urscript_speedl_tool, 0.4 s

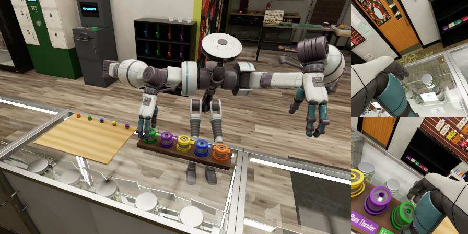R -113 592 800, -1 100 -2, -33 -2 -95, 76, tips 21 10 153, 34 106 154, 9 106 154. L 467 414 634, 0 100 0, -1 0 100, 119, tips 21 14 152, 30 -130 154, 6 -130 154. Base. Camera 678, 1 54 84, 100 -2 0

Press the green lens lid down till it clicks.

speedl(in_tool([-0.002, 0.000, -0.035, -0.06, 0.00, 0.00]), a=5) # right
rq_move(92) # right
set_thumb([0.000, 0.000, 0.000]) # right
set_index([0.000, 0.000, 0.000]) # right
set_middle([0.000, 0.000, 0.000]) # right
speedl(in_tool([0.000, 0.000, 0.000, 0.00, 0.00, 0.00]), a=5) # left
rq_move(0) # left
set_thumb([0.000, 0.000, 0.000]) # left
set_index([0.000, 0.000, 0.000]) # left
set_middle([0.000, 0.000, 0.000]) # left
set_base([0.000, 0.000, 0.000])
